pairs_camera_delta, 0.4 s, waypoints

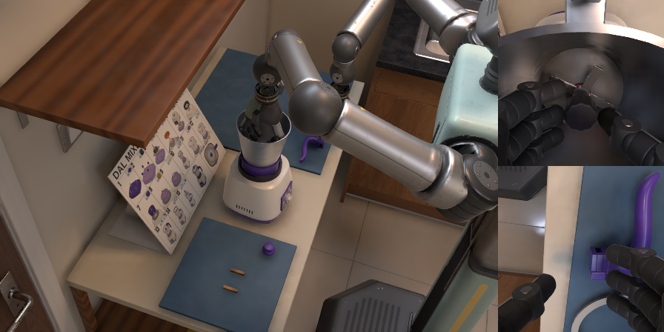R 255 -111 1742, -5 67 74, -99 -12 5, 41, tips 0 -30 145, 23 29 147, 0 29 147, -23 29 146. L 34 -69 1474, -5 67 74, 85 42 -32, 27, tips 0 23 145, 23 -21 147, 0 -22 146, -23 -21 147. Base. Camera 1291, 5 -67 -74

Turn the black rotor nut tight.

R: position x=-1 y=+0 z=+0 rotation rx=-0.1 ry=-0.2 rz=+0.1 grip=+1 thumb thumb_x=+0 thumb_y=-1 thumb_z=+0 index index_x=+0 index_y=+0 index_z=+0 middle middle_x=+0 middle_y=+0 middle_z=+0 ring ring_x=+0 ring_y=+0 ring_z=+0 | L: position x=+0 y=+0 z=+0 rotation rx=+0.1 ry=+0.8 rz=+1.1 grip=-19 thumb thumb_x=+0 thumb_y=-5 thumb_z=+0 index index_x=+0 index_y=+5 index_z=+0 middle middle_x=+0 middle_y=+5 middle_z=+0 ring ring_x=+0 ring_y=+5 ring_z=+0 | base forward=+0 left=+0 turn_left=+0.0
